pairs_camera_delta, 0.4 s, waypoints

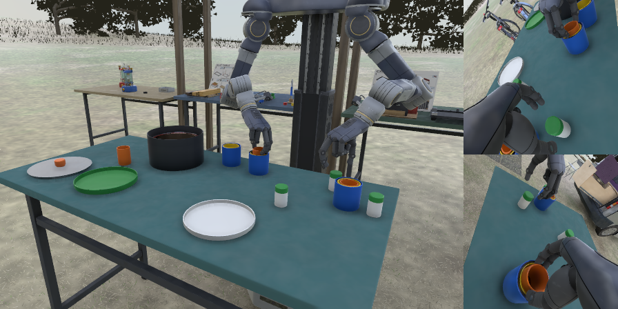R 99 -20 1108, -3 95 31, 51 27 -81, 41, tips 15 15 124, 24 72 126, 6 72 126, -10 42 56, -22 42 51. L 324 20 969, 0 95 32, 99 -5 14, 64, tips 15 -7 125, 24 -86 125, 6 -86 125, -10 -41 66, -22 -39 59. Base. Camera 426, 0 -95 -32

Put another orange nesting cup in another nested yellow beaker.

R: position x=+0 y=+1 z=+1 rotation rx=+0.0 ry=+0.5 rz=+0.2 grip=-15 thumb thumb_x=+0 thumb_y=+9 thumb_z=-1 index index_x=+0 index_y=-4 index_z=-1 middle middle_x=+0 middle_y=-5 middle_z=-2 ring ring_x=+0 ring_y=+0 ring_z=+0 little little_x=+1 little_y=-1 little_z=+0 | L: position x=+1 y=+8 z=+3 grip=-10 thumb thumb_x=+0 thumb_y=-8 thumb_z=+0 index index_x=+0 index_y=+9 index_z=+0 middle middle_x=+0 middle_y=+8 middle_z=+0 ring ring_x=+0 ring_y=+0 ring_z=-1 little little_x=+0 little_y=+0 little_z=+0 | base forward=+0 left=+0 turn_left=+0.0
